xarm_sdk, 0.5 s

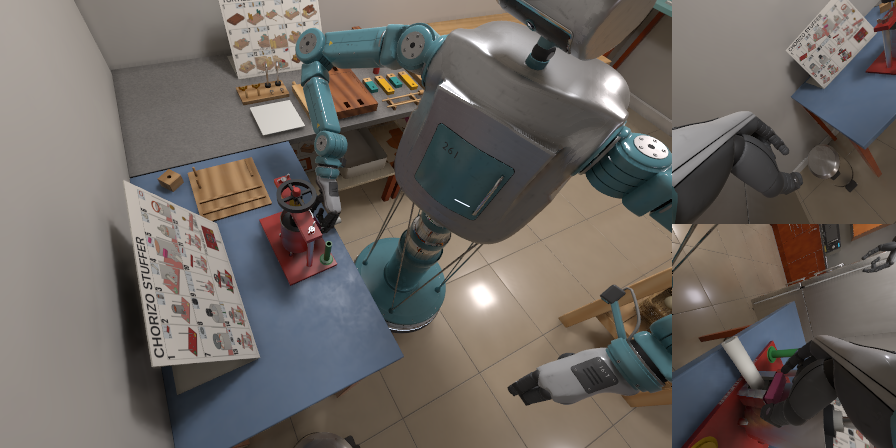R 377 -226 78, 48 -15 -87, 29 96 0, 35, tips 15 12 124, 16 81 126, 6 44 74. L 448 334 302, 1 1 -100, -90 43 0, 19, tips 15 -23 124, 16 -70 125, 6 -44 74. Base. Camera 754 120 840, -45 -33 -83, -70 71 10
right.set_servo_cartesian([376.7, -225.9, 77.6, -179.8, 30.0, 163.3])
right.set_gripper_position(312)
right.move_thumb(15.4, 12.2, 124.4)
right.move_index(15.6, 81.1, 125.5)
right.move_middle(6.3, 43.9, 73.9)
left.set_servo_cartesian([448.4, 334.1, 302.5, -179.9, 0.5, -115.3])
left.set_gripper_position(165)
left.move_thumb(14.9, -23.3, 123.9)
left.move_index(15.5, -70.5, 125.5)
left.move_middle(6.5, -43.5, 74.1)
base.move(0.0, 0.0, 0.0)

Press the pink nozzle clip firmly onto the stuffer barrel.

right.set_servo_cartesian([379.8, -216.9, 75.9, -179.8, 30.0, 163.3])
right.set_gripper_position(309)
right.move_index(15.7, 81.3, 125.6)
right.move_middle(6.3, 43.9, 73.2)
left.set_gripper_position(163)
left.move_thumb(14.7, -23.1, 123.9)
left.move_index(15.7, -70.0, 125.4)
left.move_middle(5.7, -43.8, 73.6)
base.move(0.0, -0.1, 0.0)
